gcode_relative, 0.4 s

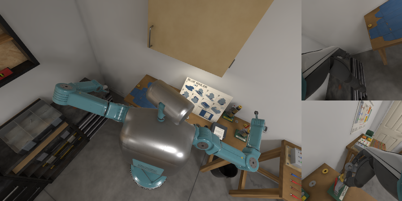R 385 -722 196, 40 -4 -91, -11 -99 0, 17, tips 17 25 107, 18 67 108, 7 45 62. L 285 526 192, -17 -4 -98, -95 -26 17, 96, tips 15 12 123, 21 -106 124, 4 -106 125. Base. Camera -275 -22 1149, 55 14 -82, 30 -95 4

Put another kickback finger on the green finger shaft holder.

T1 G91 G1 X5.4 Y0.4 Z-23.9 A0.0 B0.0 C0.0 S1.6
